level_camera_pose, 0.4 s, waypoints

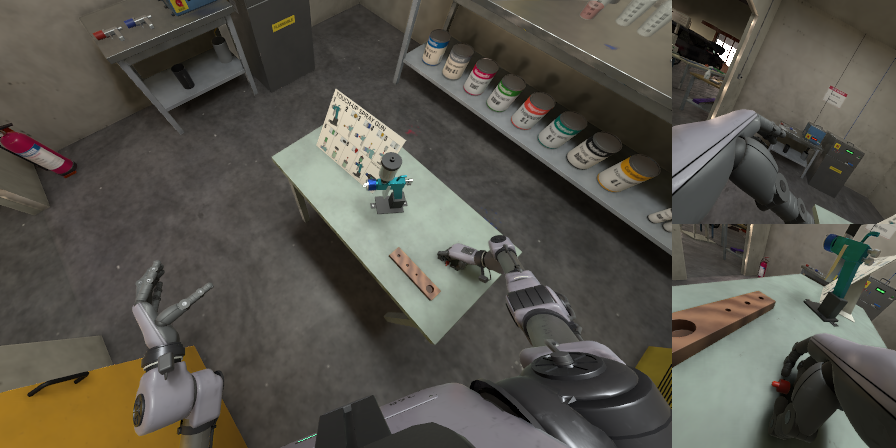R 475 961 194, -13 98 -14, -72 0 69, 16, tips 16 25 108, 23 68 109, 5 43 74, -11 40 66, -27 38 59. L -341 507 69, 25 36 90, 91 22 -34, 96, tips 15 12 123, 26 -105 124, 5 -106 125, -16 -106 122, -40 -102 103. Base. Head -18 69. Camera 958, 0 93 36, 100 0 0
R619740298487598486428500569016t500500500i500500500m500500500r500500500l500500500 L415627267525536590591522466096t500500500i500500500m500500500r500500500l500500500 B500500500 E500500

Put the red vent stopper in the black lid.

R619741298487598486428500569008t500504500i499492500r500500499
